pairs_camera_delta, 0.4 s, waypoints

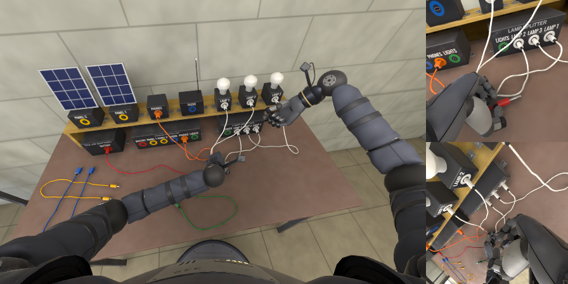R 183 -93 605, -95 29 10, 20 35 92, 7, tips 17 32 106, 18 63 108, 6 44 74, -10 40 66, -21 40 59. L 56 107 732, 40 44 81, 34 74 -57, 8, tips 18 -31 106, 18 -63 107, 6 -43 74, -10 -40 66, -22 -39 59. Base. Head 0 53. Camera 656, 0 -61 -80

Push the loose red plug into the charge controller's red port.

R: position x=+0 y=+0 z=+0 rotation rx=+0.0 ry=+0.2 rz=+0.0 grip=+1 thumb thumb_x=+0 thumb_y=+0 thumb_z=+0 index index_x=+0 index_y=+0 index_z=-1 middle middle_x=+0 middle_y=+0 middle_z=+0 ring ring_x=+0 ring_y=+0 ring_z=+0 little little_x=+0 little_y=+0 little_z=+0 | L: position x=+5 y=+7 z=+11 rotation rx=+0.2 ry=-0.2 rz=-0.3 grip=+1 thumb thumb_x=+0 thumb_y=+0 thumb_z=+0 index index_x=+0 index_y=-1 index_z=+2 middle middle_x=+0 middle_y=+0 middle_z=+1 ring ring_x=+0 ring_y=+0 ring_z=+0 little little_x=+1 little_y=+0 little_z=+0 | base forward=+0 left=+0 turn_left=+0.0
